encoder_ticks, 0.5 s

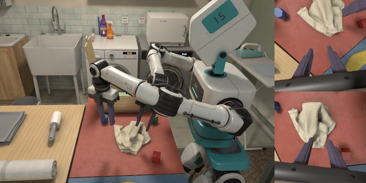R joints 111 -7 -92 86 -81 92 25, 397 96 127, 22 -9 -97, -90 37 -23, 42. L joints 113 14 -105 54 -63 99 -83, 558 125 176, -8 -2 -100, -86 51 6, 42. Torso joints 316. Base. Camera 446 893 773, -2 -87 -50, -100 0 3
3311,1964,998,3026,1125,3098,2330,42,3334,2210,850,2659,1335,3173,1108,42,316,0,0,2048

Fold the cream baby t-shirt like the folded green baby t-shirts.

3277,1955,980,2999,1115,3073,2323,42,3321,2170,812,2616,1365,3152,1307,42,315,0,0,2048
